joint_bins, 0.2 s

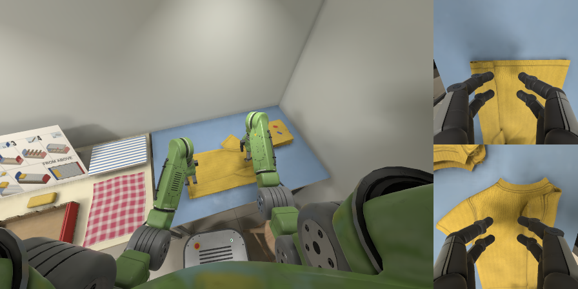R joints 4 -9 53 59 133 130 -57, 502 -232 868, 0 0 -100, -100 -9 0, 41, tips 18 -29 147, 18 29 147, -18 28 147, -18 -29 147. L joints -20 -21 52 75 130 135 -25, 422 75 860, 0 0 -100, 100 9 0, 41, tips 19 29 147, 18 -29 147, -18 -29 147, -18 29 147. Torso joints 758. Base. Head -8 56. Camera 102 -10 1593, 55 -8 -83, -14 -99 0

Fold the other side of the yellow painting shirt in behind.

124 154 119 111 129 127 133 81 128 128 128 128 128 128 128 128 128 128 129 128 134 144 129 113 125 132 119 81 128 127 128 128 128 128 128 128 128 128 128 128 128 128 128 128 128 128
